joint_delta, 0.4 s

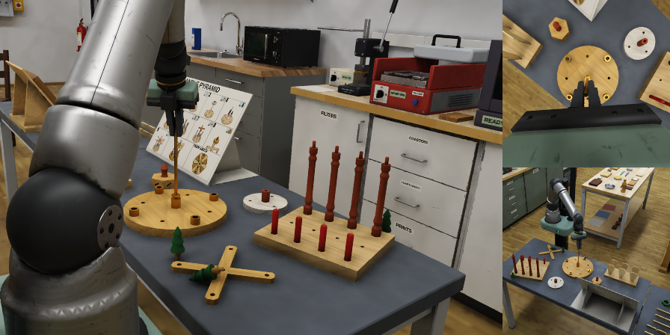R joints -36 33 22 88 -21 45 21, 437 490 219, 21 22 -95, 71 -71 0, 7. Torso joints 502. Base. Camera -90 -484 494, 58 75 -31, 80 -60 5

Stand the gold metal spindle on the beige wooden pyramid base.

R499501498505498493503493
